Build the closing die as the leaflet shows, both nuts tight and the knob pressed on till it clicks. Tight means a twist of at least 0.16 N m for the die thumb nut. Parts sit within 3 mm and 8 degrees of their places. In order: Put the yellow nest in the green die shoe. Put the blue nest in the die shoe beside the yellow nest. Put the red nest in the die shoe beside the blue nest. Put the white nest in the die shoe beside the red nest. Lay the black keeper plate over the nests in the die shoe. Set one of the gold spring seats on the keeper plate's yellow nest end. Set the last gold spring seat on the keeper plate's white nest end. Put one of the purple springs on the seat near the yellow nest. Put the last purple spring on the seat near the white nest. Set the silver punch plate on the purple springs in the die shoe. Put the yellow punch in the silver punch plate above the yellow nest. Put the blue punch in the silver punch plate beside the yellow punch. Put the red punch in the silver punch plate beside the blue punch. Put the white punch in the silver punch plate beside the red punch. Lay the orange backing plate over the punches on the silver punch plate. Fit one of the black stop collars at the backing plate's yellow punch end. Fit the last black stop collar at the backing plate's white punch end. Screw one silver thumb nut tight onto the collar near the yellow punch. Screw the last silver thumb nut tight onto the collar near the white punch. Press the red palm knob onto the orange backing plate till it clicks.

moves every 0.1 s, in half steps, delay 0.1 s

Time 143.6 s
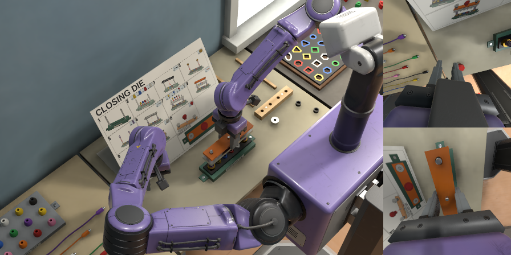C555 R517852486500600500569500428037e578756526 L463845445500600500597500524026e460757368

hold
R500500500500500500510
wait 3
R500498500
R500484500
R504466502500498500500
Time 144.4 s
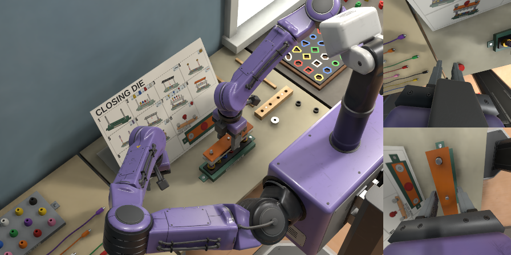C555 R517852486500600500569500428047e579756526 L463845445500600500597500524026e460757368

R514438513500492500500
R529420528500484500500e559462519
R558426558500470500500e593472536
R588450584500456500491e625496553
R611484605500442500500e651522560
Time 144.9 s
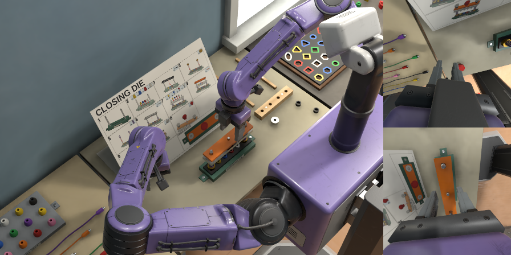C555 R522841491500600500575500434047e590751530 L463845445500600500597500524026e460757368

R623514617500434500500e663546556
R630536618501430498500e671556544
R633548615501430498500e673564528
R636556612501432498500e672570510
R638562609501434498500e669574493
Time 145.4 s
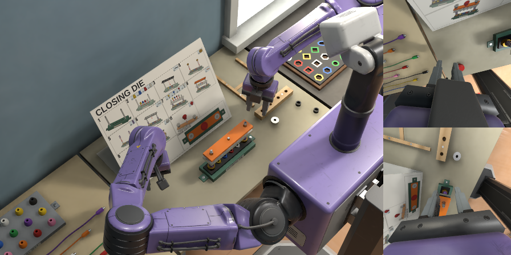C555 R544844512499600500596501471038e622760539 L463845445500600500597500524026e460757368

R640568605501436498500e665574476
R639570602501440498500e652570462
R634572598501444498500e639564452
R621570588501452498500
R591566566503464499500
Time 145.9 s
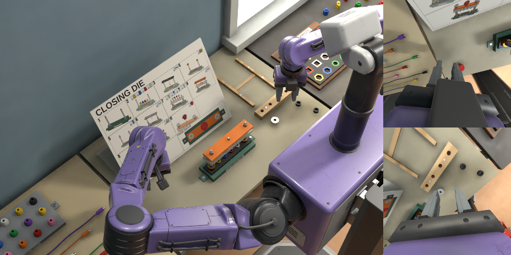C555 R569856532499600499599501510038e651773532 L463845445500600500597500524026e460757368

R560558542501476498500
R532540521
R516522509501494498500
hold
hold
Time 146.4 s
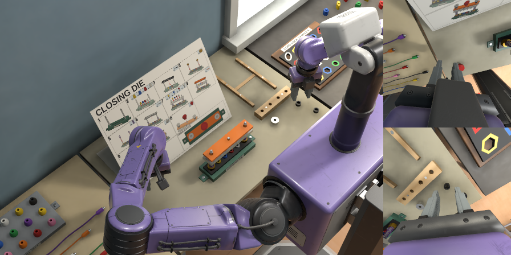C555 R579865539500600499597500524038e656776530 L463845445500600500597500524026e460757368

R500502500
hold
hold
hold
hold
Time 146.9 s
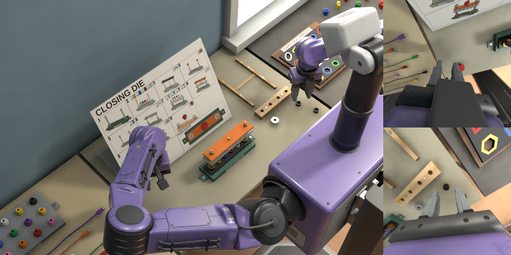C555 R579865539500600500597500524038e656776530 L463845445500600500597500524026e460757368

R497514501
R495528502
R495546502
R497554503
R500548500
R499534502
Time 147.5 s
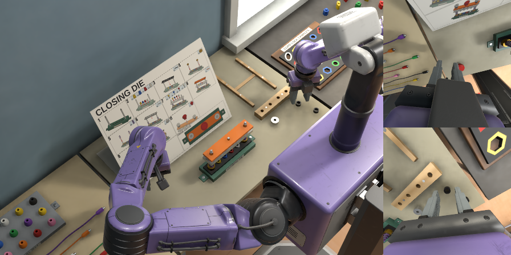C555 R579871539500600500597500524038e651776532 L463845445500600500597500524026e460757368

R500518500
hold
hold
R500502500500500500462
hold
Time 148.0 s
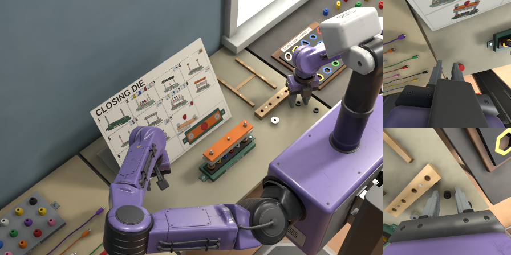C555 R578875539500600500597500524036e650776533 L463845445500600500597500524026e460757368

hold
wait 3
R499484497
R495466491
R478436471500504500500
R459414445500506500500
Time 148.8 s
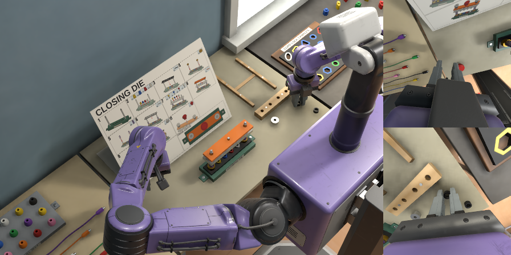C555 R578872539500600500597500524017e651776532 L463845445500600500597500524026e460757368

R436406413500508500500e465476515
R419408390500510500500
R409414375500510500500
R403418368500512500500
R397424365498512499500e358432530
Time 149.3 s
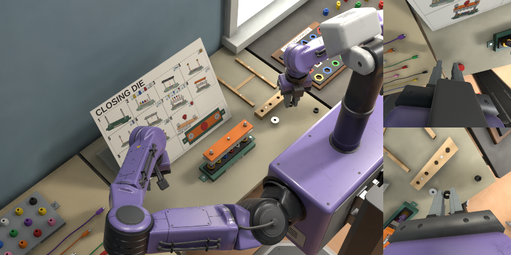C555 R565855522500600501598500518017e639769537 L463845445500600500597500524026e460757368

R393428366498512499500e340432517
R385434369498514499500e326438502
R376440374499514502500
R365450380499514502500
R355460386499514502500e321460450
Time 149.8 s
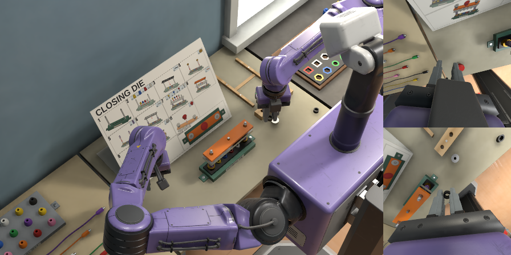C555 R544842498501600501600499510017e607756537 L463845445500600500597500524026e460756368

R345472395497514501500e325478436
R339484403497514501500e336494426
R342494413497514503500e351510422
R354504425498512504500e371520421
R389516445
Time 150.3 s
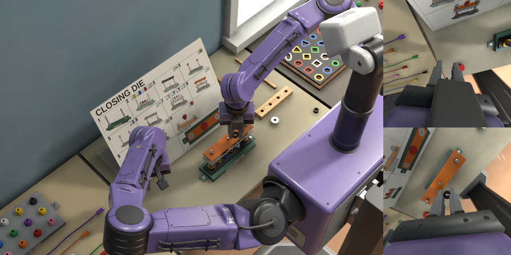C555 R516838479501600501600499501017e577754524 L463845445500600500597500524026e460757368

R427526463
R462526483
hold
hold
hold
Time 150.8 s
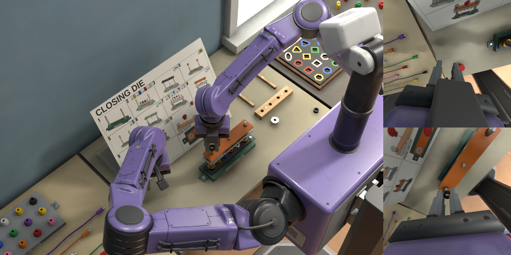C555 R504842473500600500600500498017e569758519 L463845445500600500597500524026e460757368

hold
hold
R500500500
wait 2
R500502500
R499506502
R501512503
R502518501
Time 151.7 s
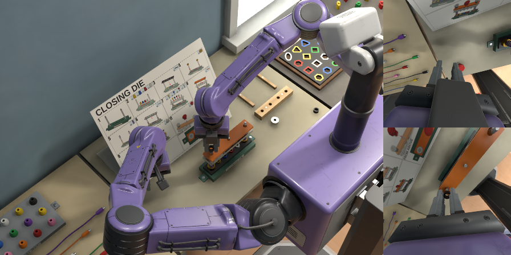C555 R504843474500600500600500498017e568758519 L463845445500600500597500524026e460757368

R502526501
R501530498
R500530500
R500528500
hold
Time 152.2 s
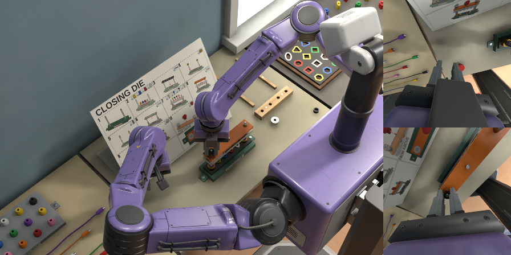C555 R504848474500600500600500498017e567760518 L463845445500600500597500524026e460757368

hold
R500504500
hold
hold
R500502500500500500510
hold
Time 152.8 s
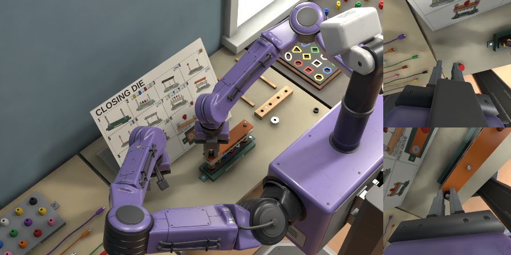C555 R504849474500600500600500498017e567761518 L463845445500600500597500524026e460757368

hold
hold
R500490500e503502503
R500476500
R504450506
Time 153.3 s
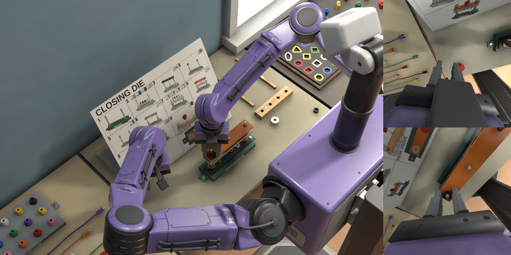C555 R504848474500600500600500498027e567761518 L463845445500600500597500524026e460757368

R512422518
R529414543e554454530
R552424575e582462551
R583452600500500500511e608476567
R610484612e631490575
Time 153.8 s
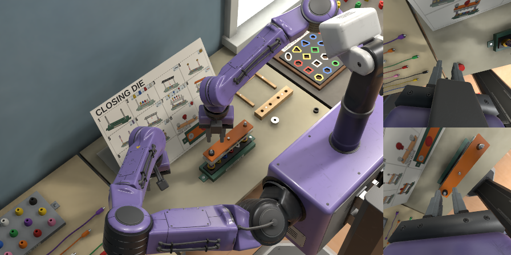C555 R510835482499600500600501498031e578754525 L463845444500600500597500524026e460757368

R633510611e647502573
R648530602e659516565
R655540594499500497500e667524553
R658546587e674538541
R660550583e683544526
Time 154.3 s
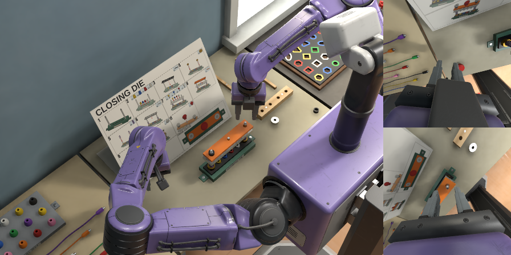C555 R536839502499600500600501498038e608756537 L463845445500600500597500524026e460757368

R661552581e688556508
R663554580e698566486
R662554578e701576464
R662556578
R662556578
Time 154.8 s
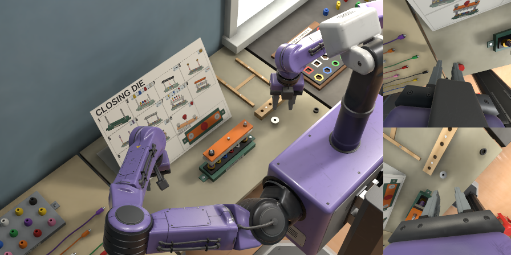C555 R566848518499600500600501498038e645769535 L463845445500600500597500524026e460757368

R657562575
R647570569
R618572554
R581570535
R546556520
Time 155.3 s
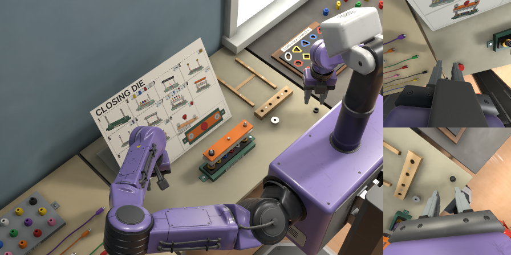C555 R591860530499600499600501498038e671783517 L463845445500600500597500524026e460757368

hold
hold
hold
hold
hold
hold
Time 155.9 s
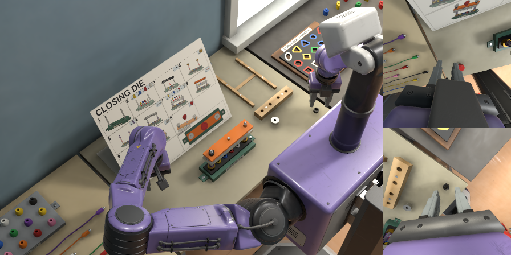C555 R593865531500600500600500498038e672784516 L463845445500600500597500524026e460757368

hold
R499514502
R497530503
R497548503
R497556503
R499548502
R500534500
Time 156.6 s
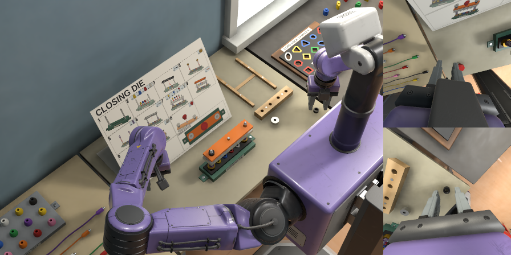C555 R593872531500600500600500498038e668782520 L463845445500600500597500524026e460757368

R500518500
hold
hold
R500502500500502500462
hold
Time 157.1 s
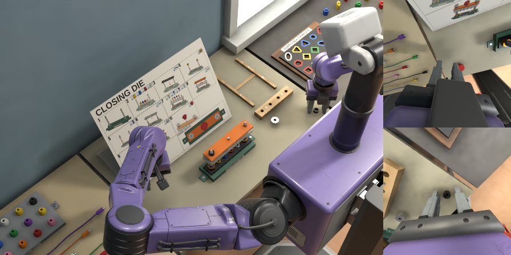C555 R593875532500600500600500498038e667781521 L463845445500600500597500524026e460757368

hold
R500500500500500500500
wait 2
R498484499
R493466497
R470440485500504500500
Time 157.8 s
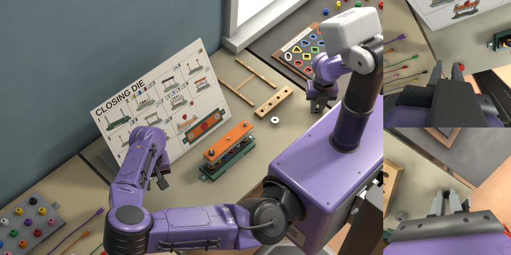C555 R593874532500600500600500497016e667782520 L463845445500600500597500524026e460757368

R442422468500508500500
R408416451500512500500
R381418437500514500500
R364424427500514500500e354422589
R357430422500516500500e332418579
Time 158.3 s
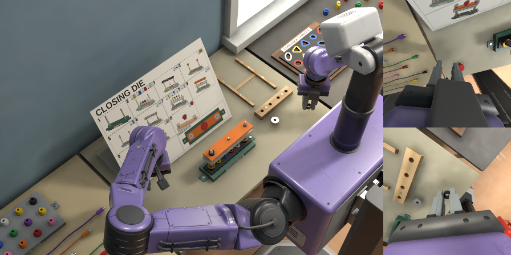C555 R579860525500600500600500491016e654774530 L463845445500600500597500524026e460757368

R353432418499518502500e319420560
R353434416499518502500e317424540
R351432417497518501500e317428518
R353434418497518501500e324434499
R357440422497516501500e337442483
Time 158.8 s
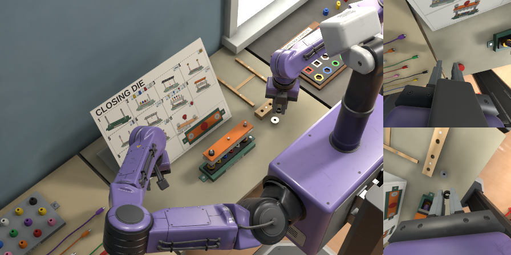C555 R552847510501600501598500480016e620759539 L463845445500600500597500524026e460757368

R372450429499514502500e356458474
R402476444499512502500
R435500463
R465512480
hold
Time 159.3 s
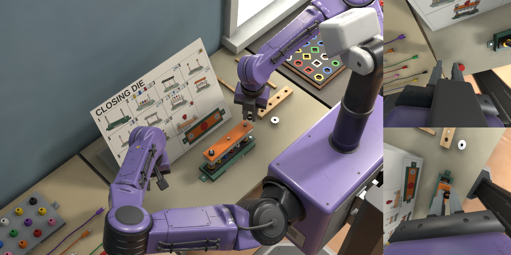C555 R532841499501600501596499473016e600754535 L463845445500600500597500524026e460757368

hold
hold
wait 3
R501502503
R500506504
R500512504
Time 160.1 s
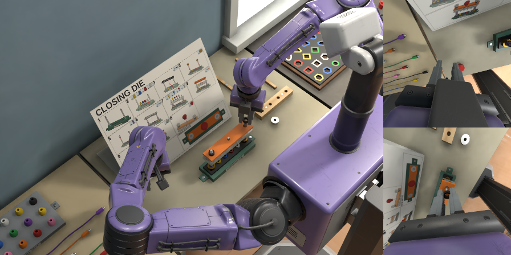C555 R530842499500600500596500472016e599755535 L463845445500600500597500524026e460757368

R500518504
R499524502
R499528502
R500528500
R500526500
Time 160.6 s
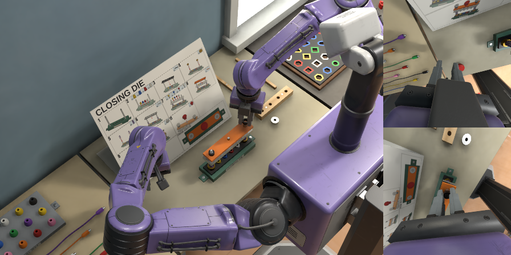C555 R530846499500600500596500472016e598757535 L463845445500600500597500524026e460757368

hold
R499512502
hold
hold
hold
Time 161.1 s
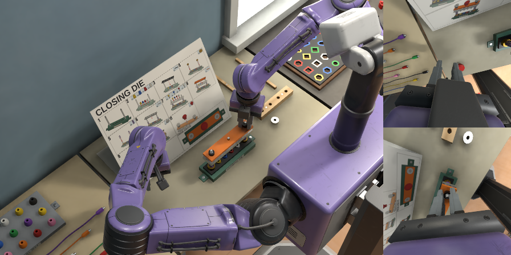C555 R530849499500600500596500472016e597758535 L463845445500600500597500524026e460757368

R501500503500500500511
hold
R502498501
R502488501500498500500
R503480508500494500500
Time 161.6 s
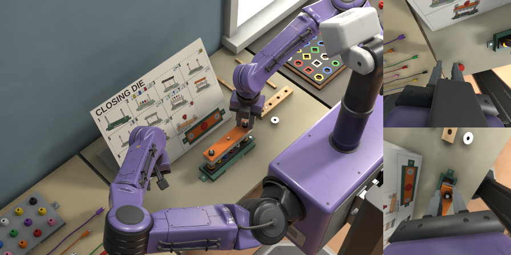C555 R531849499500600500596500472027e597757535 L463845445500600500597500524026e460757368

R508480532500482500500e532508512
R518492558500468500520e551518518
R536514583500446500500e572538525
R559536596500428500500e592548525
R589554587500416500500e615556522
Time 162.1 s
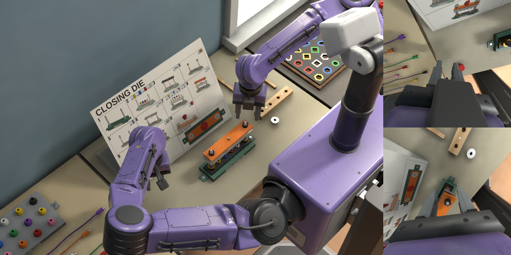C555 R534848510500600500600500495047e607761538 L463845445500600500597500524026e460757368

R612564569500414500500e627558514
R619568548500422500500
R611568531500434500500
R583560519502454501500
R552550510502470501500
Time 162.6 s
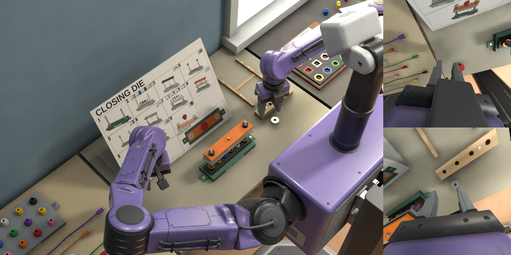C555 R554860520500600500591501542047e628771540 L463845445500600500597500524026e460757368

R526532505
R510518502
hold
hold
hold
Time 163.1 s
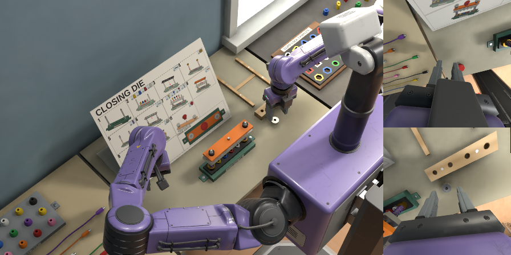C555 R558865520500600500588500548047e631773539 L463845445500600500597500524026e460757368

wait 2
R498514499
R498530499
R498548499
R498554499
R497548501
R500534500e488516503
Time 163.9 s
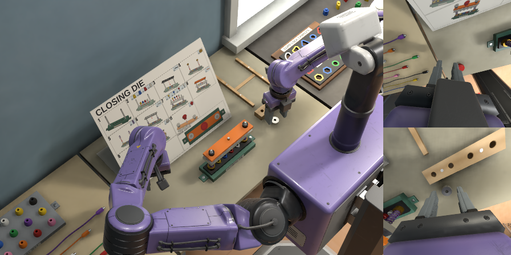C555 R557871520500600500588500548047e627775540 L463845445500600500597500524026e460757368

R500518500500500500500e498514499
hold
R500502500
R500500500500500500460
R500500500500500500460
